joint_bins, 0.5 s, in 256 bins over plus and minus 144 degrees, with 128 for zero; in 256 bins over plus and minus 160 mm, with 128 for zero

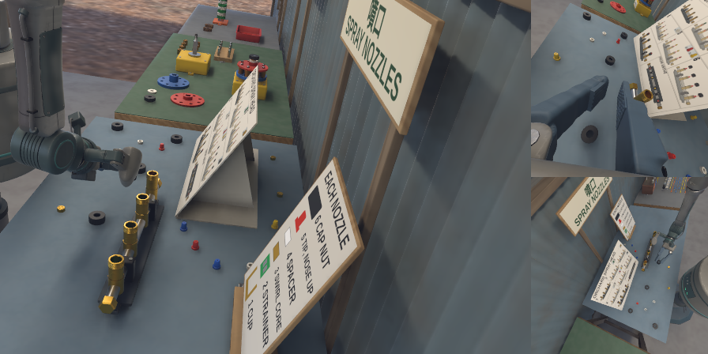R joints 62 63 118 58 58 -12, 327 -181 942, 42 74 -52, 90 -40 16, 19. Torso joints 373. Base. Camera 349 -1113 1460, 29 83 -48, 96 -24 16

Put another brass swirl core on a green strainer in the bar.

137 134 127 119 124 125 54 128 128 128 128
